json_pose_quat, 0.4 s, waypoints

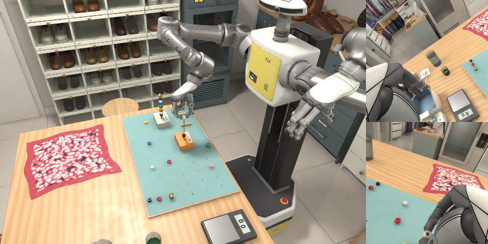R 553 80 158, 3 34 -94, 100 -10 0, 2, tips 18 38 123, 19 65 125, 7 48 73, -11 45 64. L 398 546 416, 0 0 -100, -100 0 0, 104, tips 9 10 133, 25 -112 135, 6 -113 135, -11 -113 131. Base. Camera 933 949 888, -31 -72 -62, -92 40 -1
{"right": {"position": [0.553, 0.080, 0.158], "rotation": [0.118, -0.730, -0.661, -0.130], "gripper": 0.002, "thumb": [0.018, 0.038, 0.123], "index": [0.019, 0.065, 0.125], "middle": [0.007, 0.048, 0.073], "ring": [-0.011, 0.045, 0.064]}, "left": {"position": [0.398, 0.546, 0.416], "rotation": [0.001, 0.707, -0.707, 0.000], "gripper": 0.104, "thumb": [0.009, 0.010, 0.133], "index": [0.025, -0.112, 0.135], "middle": [0.006, -0.113, 0.135], "ring": [-0.011, -0.113, 0.131]}, "base": [0.000, 0.000, 0.000]}

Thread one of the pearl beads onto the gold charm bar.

{"right": {"position": [0.553, 0.079, 0.092], "rotation": [0.118, -0.730, -0.661, -0.129], "gripper": 0.000, "thumb": [0.018, 0.042, 0.122], "index": [0.019, 0.060, 0.123], "ring": [-0.011, 0.044, 0.065]}, "left": {"rotation": [0.002, 0.707, -0.707, 0.000]}}
